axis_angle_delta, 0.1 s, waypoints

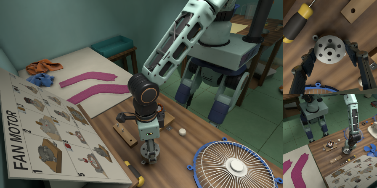R 585 118 803, 0 1 -100, -54 -84 -1, 71. Base. Camera 789 385 1338, -46 -63 -63, -76 65 -10

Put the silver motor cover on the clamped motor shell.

position: -3.1 -2.3 6.4; rotation: 0.01 -0.02 1.00 19.8; gripper: 6.1
base: 0.0 0.0 0.0
